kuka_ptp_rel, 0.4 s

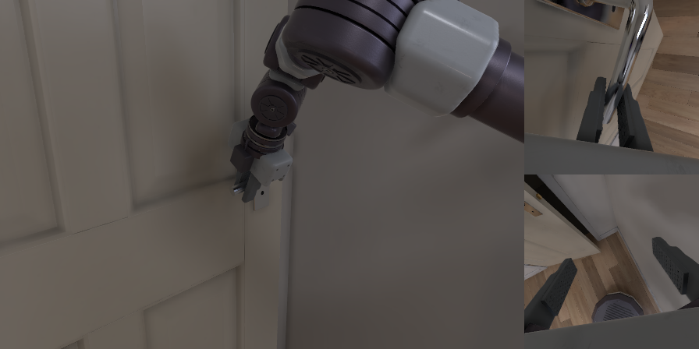R joints 153 16 -107 110 -51 19 -13, 483 43 1232, 55 34 -77, 51 -86 -1, 104. L joints -24 119 11 95 -51 5 -125, 525 566 995, 44 18 -88, -74 -48 -47, 16. Torso joints 658. Camera -197 662 1310, 92 -17 -35, -17 -98 1

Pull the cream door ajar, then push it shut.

R: PTP_REL {A1 0.24, A2 0.21, A3 0.16, A4 0.38, A5 -0.07, A6 0.00, A7 0.24}
L: PTP_REL {A1 -17.03, A2 9.70, A3 4.32, A4 -21.27, A5 5.13, A6 9.68, A7 3.12}
L: GRIP(26.0)
